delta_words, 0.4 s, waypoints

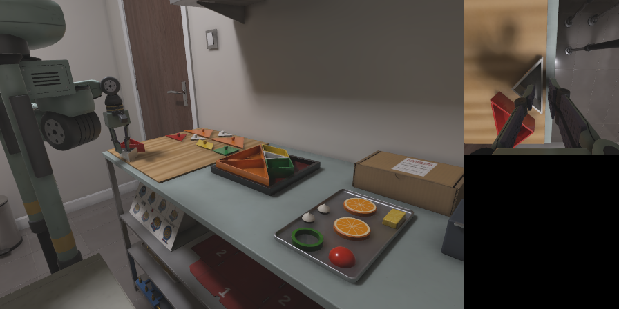R -464 310 1049, 0 100 0, -75 0 -66, 24. Base. Camera 369, -2 33 94, 100 6 0

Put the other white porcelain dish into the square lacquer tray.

R down 14 tipaway 0 B500500500
